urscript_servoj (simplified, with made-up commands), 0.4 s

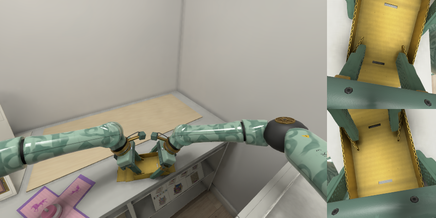R joints 87 32 -104 91 115 -44 -31, 504 -26 16, 1 62 -79, 100 -2 0, 98. L joints 90 25 -100 90 110 -68 -9, 505 34 29, -1 -34 -94, -100 1 1, 51. Torso joints 276. Base. Camera 178 -16 530, 81 -15 -56, -18 -98 0
right: servoj([1.5157, 0.5520, -1.8074, 1.5893, 2.0110, -0.7644, -0.5362])
right: rq_move(27)
left: servoj([1.5744, 0.4438, -1.7463, 1.5744, 1.9113, -1.1903, -0.1608])
left: rq_move(138)
set_torso([0.276])
set_base([0.000, 0.000, 0.0000])

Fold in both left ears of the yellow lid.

right: servoj([1.5131, 0.5486, -1.8114, 1.5837, 2.0057, -0.7637, -0.5358])
right: rq_move(38)
left: servoj([1.6317, 0.4778, -1.7281, 1.6225, 1.9707, -1.2421, -0.1350])
left: rq_move(163)
set_base([0.000, 0.000, -0.0001])
